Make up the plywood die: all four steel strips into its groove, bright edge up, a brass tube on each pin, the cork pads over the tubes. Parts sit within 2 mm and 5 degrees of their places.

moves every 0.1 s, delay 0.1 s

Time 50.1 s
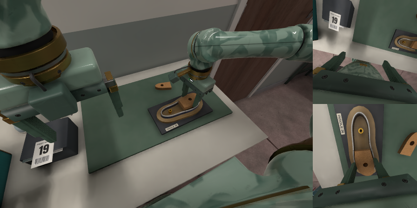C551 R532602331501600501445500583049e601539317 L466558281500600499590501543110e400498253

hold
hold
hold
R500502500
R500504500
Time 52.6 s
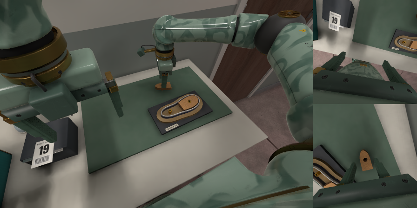C551 R507606361500600500490500599052e571540331 L466559281500600499590501543110e400498253

hold
hold
R502506500
R503513500500501500500
R502511500
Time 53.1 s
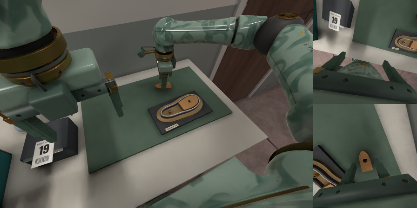C551 R507608361500600500490500599052e572541331 L466559281500600499590501543110e400498254

R501505500
R500501500
hold
hold
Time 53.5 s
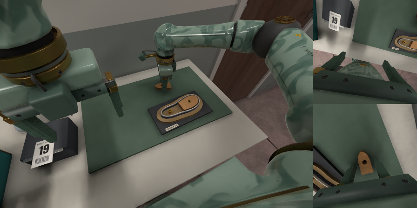C551 R508611361500600500491500600052e572542331 L466559281500600499590501543110e400498254

R500500499500500500476
hold
hold
hold
R500499500500500500492
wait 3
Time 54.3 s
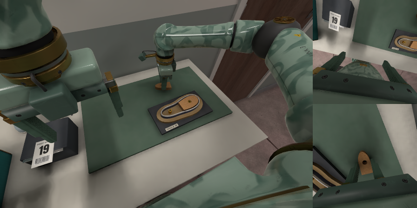C551 R508611361500600500491500600034e572542331 L466559281500600499590501543110e400498253

R501486498
R501472494500499500500
R504469478500495500500
R507474461500491499500
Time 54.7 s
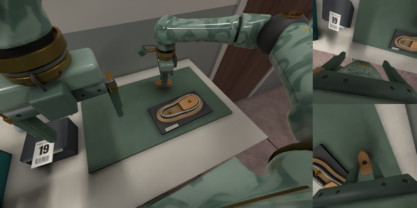C551 R508602357500600500487500599034e575537330 L466559281500600499590501543110e400498253

R509483451500490499500e518486494
R510491446499489499500e519489493
R509497446498489500500
R509500450499490500500
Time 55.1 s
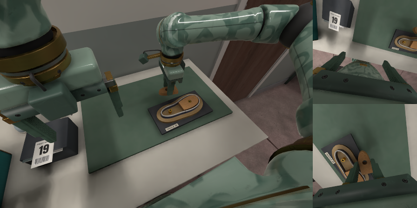C551 R512597335500600501472499596034e583533328 L466559281500600499590500543110e400498253

R507505460499491499500
R505507471499494499500
R502506484499497500500
R501502494
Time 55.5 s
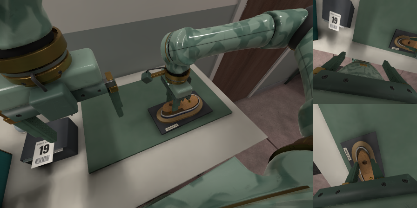C551 R514599322500600500463500593034e585534327 L466559281500600499590501543110e400498254

hold
hold
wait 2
R500503500
R500506500
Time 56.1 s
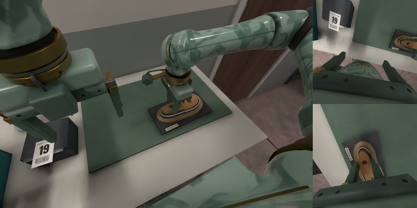C551 R514599322500600500463500593034e585534327 L466559281500600499590501543110e400498254

R500507500500499500500
R500507500
hold
hold
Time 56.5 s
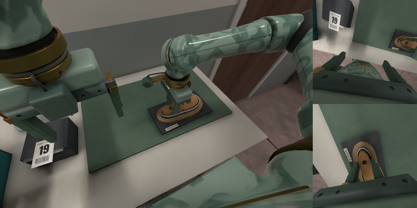C551 R514602322500600500462500593034e584536327 L466559281500600499590501543110e400498254

hold
R500502499
R500504499
R500505500
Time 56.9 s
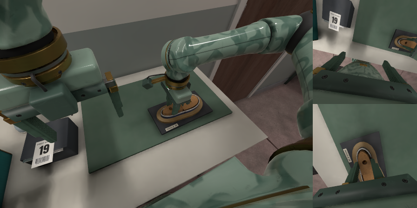C551 R514603322500600500462500593034e584537327 L466559281500600499590501543110e400498254

R500503500500500500510
R500501500500500500508
R500498499
R500489499
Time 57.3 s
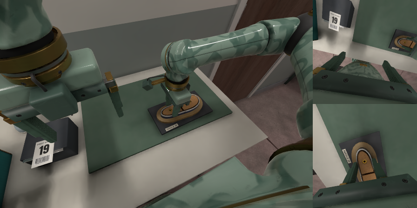C551 R514604322500600500462500593042e584537327 L466559281500600499590501543110e400498254

R500478500
R502467501
R505459501500500500540
R508457503500500500540
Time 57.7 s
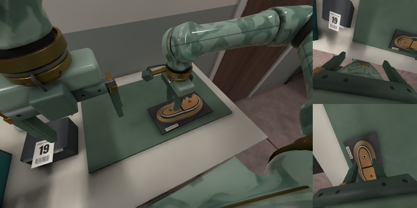C551 R515591323500600500462500593056e586530326 L466559281500600499590501543110e400498254

R509459504500500499540
R508467503500500499528
R506477502
R503488501
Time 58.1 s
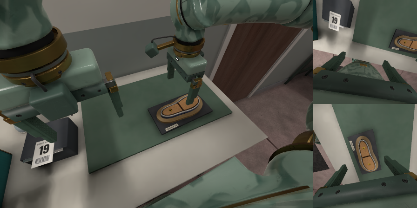C551 R518576324500600500462500593110e589523323 L466559281500600499590501543110e400498254

hold
R500499500
hold
hold
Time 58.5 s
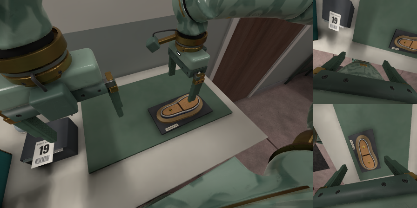C551 R518575324500600500462500593110e590522323 L466559281500600499590501543110e400498254

hold
R500500499
hold
hold
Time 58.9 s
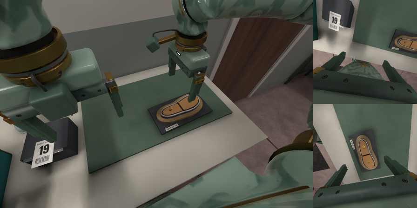C551 R518575324500600500462500593110e589522323 L466559281500600499590501543110e400498254

hold
hold
hold
hold
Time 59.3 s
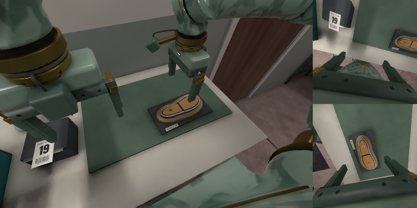C551 R518575324500600500462500593110e589522323 L466559281500600499590501543110e400498254

done
